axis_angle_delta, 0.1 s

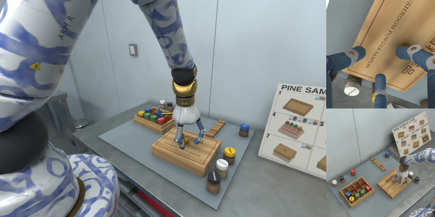R 471 -87 951, 7 -1 -100, 99 8 7, 49, tips 0 -33 146, 28 17 146, -28 16 147. Base. Camera 69 -336 1282, 69 61 -39, 65 -76 -5

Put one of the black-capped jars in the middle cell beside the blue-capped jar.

position: -2.2 -5.0 0.0; rotation: 0.06 0.19 -0.98 7.1; gripper: 5.0; thumb: 0.0 0.0 0.0; index: 0.0 0.0 0.0; middle: 0.0 0.0 0.0
